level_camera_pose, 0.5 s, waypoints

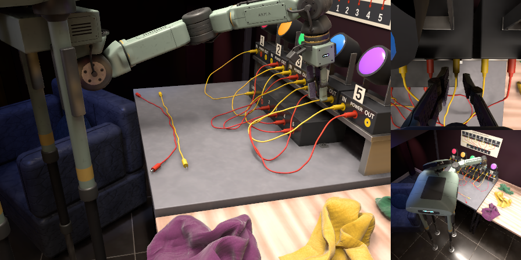R 351 349 953, 21 98 3, 21 -1 -98, 26. Base. Camera 516, 0 44 90, 100 0 0
R588587488521598503521499402026 B500500500

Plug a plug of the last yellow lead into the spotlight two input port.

R560583481519598496485499401026
